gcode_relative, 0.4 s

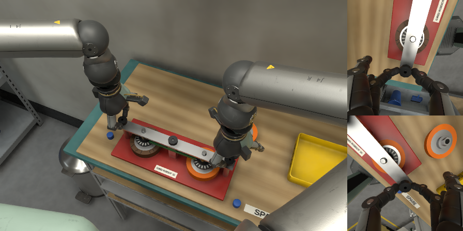R 453 -295 130, 5 -5 -100, 65 -76 8, 23, tips 0 -21 145, 23 86 141, 0 20 147, -23 87 141. L 541 23 129, 7 -1 -100, -99 14 -7, 23, tips 0 22 145, 23 -78 145, 0 -19 146, -23 -78 145. Base. Camera 80 -229 838, 57 12 -82, 16 -99 -4

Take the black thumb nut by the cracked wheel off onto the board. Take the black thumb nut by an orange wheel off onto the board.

T1 G91 G1 X0.1 Y-0.2 Z1.9 A0.0 B0.0 C0.0 S7.9
T2 G91 G1 X0.2 Y-0.4 Z2.5 A0.0 B0.1 C0.2 S8.0
